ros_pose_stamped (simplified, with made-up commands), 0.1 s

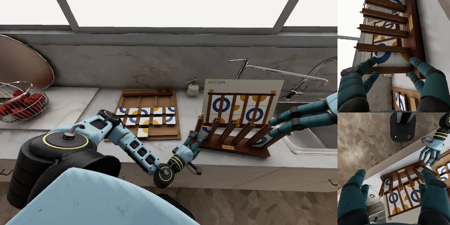R 380 -159 1306, 0 0 -100, 0 100 0, 112, tips 19 -66 131, 19 66 131, -19 66 131, -19 -66 131. L 402 56 1032, 95 -23 -20, -23 -7 -97, 66, tips 18 41 131, 19 -41 131, -19 -42 131, -19 41 131. Base. Head 32 49. Camera 120 41 1531, 56 35 -75, 52 -85 0
right_pose: {position: {x: 0.3795, y: -0.1591, z: 1.3064}, orientation: {x: 0.000, y: -1.000, z: -0.001, w: 0.001}}
right_gripper: {position: 0.1117}
right_thumb: {thumb_x: 0.0186, thumb_y: -0.0659, thumb_z: 0.1312}
right_index: {index_x: 0.0186, index_y: 0.0657, index_z: 0.1312}
right_middle: {middle_x: -0.0186, middle_y: 0.0657, middle_z: 0.1312}
right_ring: {ring_x: -0.0186, ring_y: -0.0657, ring_z: 0.1312}
left_pose: {position: {x: 0.4017, y: 0.0556, z: 1.0323}, orientation: {x: -0.514, y: 0.581, z: -0.519, w: 0.358}}
left_gripper: {position: 0.0662}
left_thumb: {thumb_x: 0.0183, thumb_y: 0.0413, thumb_z: 0.1314}
left_index: {index_x: 0.0186, index_y: -0.0410, index_z: 0.1311}
left_middle: {middle_x: -0.0186, middle_y: -0.0416, middle_z: 0.1310}
left_ring: {ring_x: -0.0186, ring_y: 0.0412, ring_z: 0.1313}
base: {forward: 0.0000, left: 0.0000, turn_left: 0.000}
head: {pan: 0.550, tilt: 0.849}

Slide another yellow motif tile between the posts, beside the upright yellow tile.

right_pose: {position: {x: 0.3796, y: -0.1591, z: 1.3064}, orientation: {x: 0.000, y: -1.000, z: 0.000, w: 0.001}}
left_pose: {position: {x: 0.3943, y: 0.1076, z: 1.0170}, orientation: {x: -0.646, y: 0.576, z: -0.441, w: 0.236}}
left_gripper: {position: 0.0661}
left_thumb: {thumb_x: 0.0183, thumb_y: 0.0415, thumb_z: 0.1314}
left_index: {index_x: 0.0186, index_y: -0.0414, index_z: 0.1311}
left_middle: {middle_x: -0.0186, middle_y: -0.0412, middle_z: 0.1313}
left_ring: {ring_x: -0.0186, ring_y: 0.0409, ring_z: 0.1313}
base: {forward: 0.0001, left: 0.0003, turn_left: 0.000}
